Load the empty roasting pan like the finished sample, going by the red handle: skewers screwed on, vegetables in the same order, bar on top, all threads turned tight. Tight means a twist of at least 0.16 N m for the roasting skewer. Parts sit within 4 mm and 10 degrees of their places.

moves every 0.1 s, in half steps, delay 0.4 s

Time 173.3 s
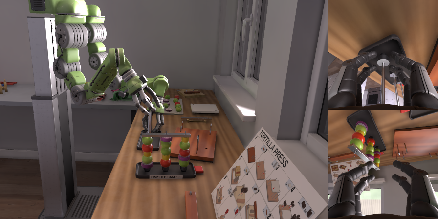C517 R487584528559579483528500596044t518470647i518530647m482530646r482470647e403582577 L484637606488594469593500464028t519522647i518478646m482478646r482522647e424587667

L492500496500400500500
L492500496500400500500
L494500496500398500500
L496498494500398500500
L498498494498402500500
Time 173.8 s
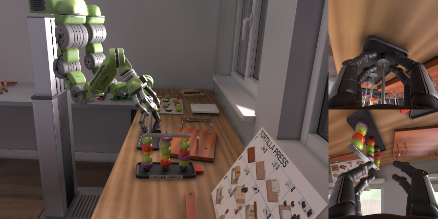C517 R487584528559579483528500596044t518470647i518530647m482530646r482470647e403582577 L482637606518594472584500554028t519522647i518478646m482478646r482522647e411593671

L500498496498418500500
L502498498500438500500
L502498498500466500500
L500498502500488500500
hold
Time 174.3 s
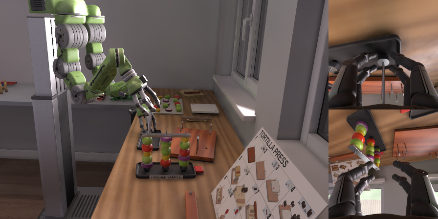C517 R487584528559579483528500596044t518470647i518530647m482530646r482470647e403582577 L482637605534594497509500600028t519522647i518478646m482478646r482522647e411591664

L498498502
Lt500497500i500502501m500502500r500497500
L498502500t500495500i500504501m500505500r500494500
L496504502t500495500i500504500
Lt500495500i500506500m500505500r500494500
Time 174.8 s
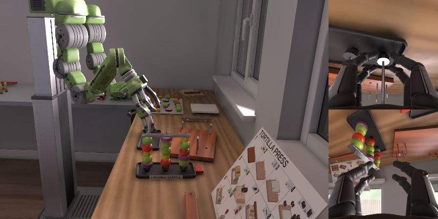C517 R487584528559579483528500596044t518470647i518530647m482530646r482470647e403582578 L483637605534594505487500599028t519522647i518478646m482478646r482522647e413590661

Lt500495500i500506500m500505500r500494500
Lt500495500i500505500m500505500r500494500
Lt500495500i500506500m500505500r500497500
Lt500495500i500506500m500501500r500500499
Lt500499500i500506500
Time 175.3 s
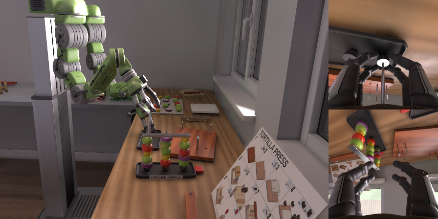C517 R487584528559579483528500596044t518470647i518530647m482530646r482470647e403582577 L482638605534594505487500599016t519516647i518483647m482483646r482515647e413590661

Lt500494497i500509496m500510496r500488496
Lt500483491i500524486m500527487r500472486
Lt500477486i500531479m500534480r500465479
L498500502498504500500t499479488i500531479r500468480
L498500502498516500500t499478487i500533477m500530481r500468479
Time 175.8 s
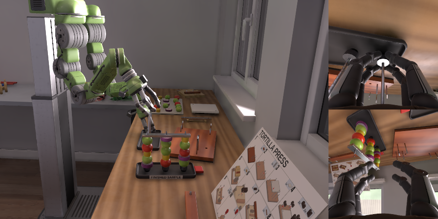C517 R487584528559579483528500596044t518470647i518530647m482530646r482470647e403582577 L482638605534594505487500599006t519511647i518490648m482486647r482514647e413590661

L498502502500532500500t499477485i500535474m500532478r500466477
L498502504500554502500t499475483i500539470m500535474r500464473
L498502506500570502500r500463472
L500502506500578502500t498477484i500540469m500536473r500462472
L500502506500580502500
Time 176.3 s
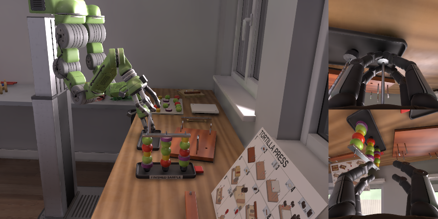C517 R487584528559579483528500596044t518470647i518530647m482530646r482470647e403582577 L482637605535594502495500600000t520505645i518492646m482494644r482505644e412591663

L500502506500580502500
L502502504500580502500
L502504504500580502500
L502504504502580500500
L502504502502580500500
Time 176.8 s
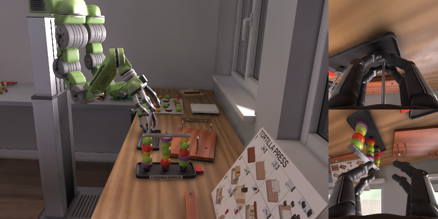C517 R487584528559579483528500596044t518470647i518530647m482530646r482470647e403582577 L482637605529594480558500582000t520502643i518493645m482495643r482505644e410593670

L502504502502580502500
L504504500502580502500
L504504500502580500500
L502504500502580500500
L502504498502580500500
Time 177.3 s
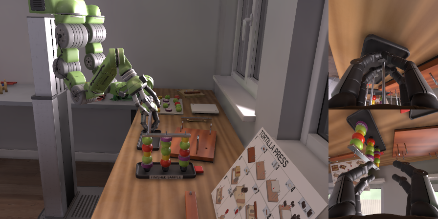C517 R487584528559579483528500596044t518470647i518530647m482530646r482470647e403582577 L483637606505594465599500514000t521502643i518493645m482495643r482505644e417590670

L502504498502580500500
L502504496502580500500
L500504496502580498500
L500504496502580498500
L500504496502580498500
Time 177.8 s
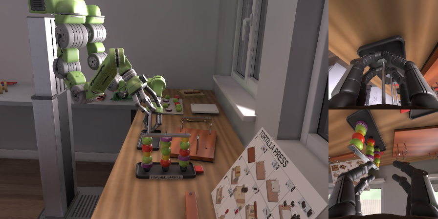C517 R487584529559579483528500596044t518470647i518530647m482530646r482470647e403582577 L483637606483594469586499449000t521502643i518492646m482495643r482505644e430583664

L498504496502580498500t498482488
L498504494502580498500
L498504494502580498500t498507506i500499501m500499503r500500503
L496504496502582498500
L496506498500578498500
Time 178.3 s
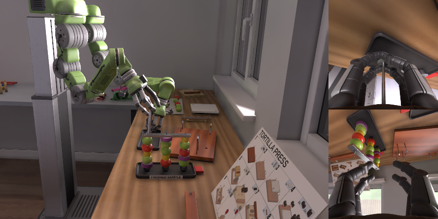C517 R487584528559579483528500596044t518470647i518530647m482530646r482470647e403582577 L483637605467594489529499404000t520497640i518492646m482495643r482505644e441570654

L494508498500566500500i500504499m500501501r500500501
L494508500502550500500t498493496i500522489m500517491r500483491
L496510502502528498500t498482488i500538475m500532478r500468478
L496508504500510498500t498475482i500545465m500541468r500460468
L496508504t498479484
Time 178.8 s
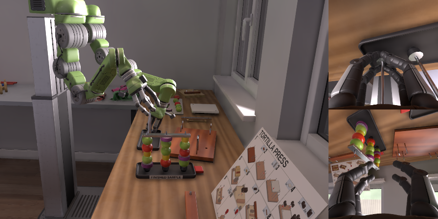C517 R487584528559579483528500596044t518470647i518530647m482530646r482470647e403582577 L484637604469594513458499409000t520500644i518489648m482493646r482505646e445559643

hold
Lt499482487m500539470r500461470
L496506502t499492494i500534477m500529481r500472481
Lt499511503i500510493m500505496r500496496
Lt499525506i500491499m500486501r500515502
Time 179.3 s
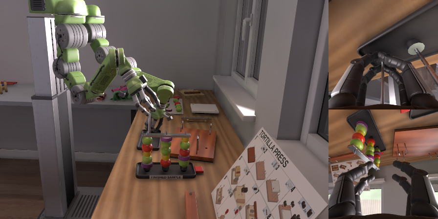C517 R487584528559579483528500596044t518470647i518530647m482530646r482470647e403582577 L483637605471594519443500418000t520495641i518490647m482495645r482504645e445557641

Lt499525506i500488499m500484501r500518502
L498502502t499521504i500487500m500484503r500518503
L500502504500498498500t499508501m500484504r500509501
L500500504500492500500t499502501i500497501m500492502
L498496504500482500500m500498500r500500501
L500496504500466500500t500499500i500501500m500502500r500499500
L500498504500448500500
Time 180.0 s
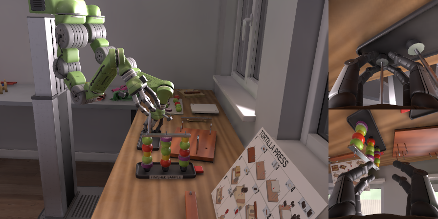C517 R487584528559579483528500596044t518470647i518530647m482530646r482470647e403582577 L483638604472594520443500418028t519522646i518479646m482481646r482521646e445558641

L502498506498426500500
L502498508498410500500
L498498510500402500500
L496498510500400500500
L494500510500400500500
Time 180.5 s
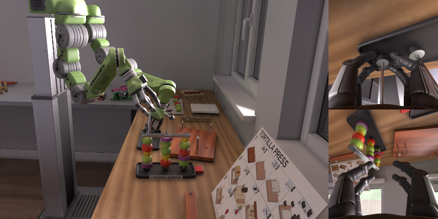C517 R487584528559579483528500596044t518470647i518530647m482530646r482470647e403582578 L484638604467594510472500404029t518522647i518478646m482478647r482522647e445563647

L492500510500400500500
L492500508500400500500
L492498506500398500500
L492498504498398502500
L490500502498400502500
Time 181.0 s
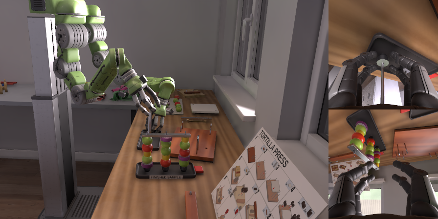C517 R487584528559579483528500596044t518470647i518530647m482530646r482470647e403582577 L484638606473594480559500420028t518522647i518478646m482478647r482522646e434579661

L490500500500400500500
L490500500500400500500
L492498498498398500500
L492498498498398500500
L492500496500400502500
